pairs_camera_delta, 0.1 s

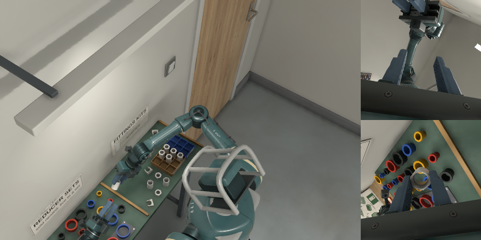R -284 279 1800, -55 69 46, 68 6 73, 29. L -290 364 1681, 55 -80 24, -27 -45 -85, 45. Base. Camera 1764, 8 -61 -78

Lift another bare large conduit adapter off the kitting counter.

R: position x=+11 y=+7 z=-28 rotation rx=-8.0 ry=-4.4 rz=+2.7 grip=-5 | L: position x=+0 y=+0 z=+0 | base forward=+0 left=+0 turn_left=+0.0
